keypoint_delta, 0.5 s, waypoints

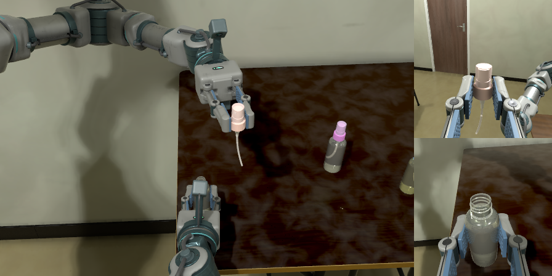R -24 672 585, 3 26 96, 100 0 -3, 33. L 35 433 525, 22 -8 -97, -97 0 -22, 22. Camera 717, -1 67 74, 100 2 0

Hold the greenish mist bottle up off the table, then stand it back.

R505465495506500500495500500 L501500500505500501494500499
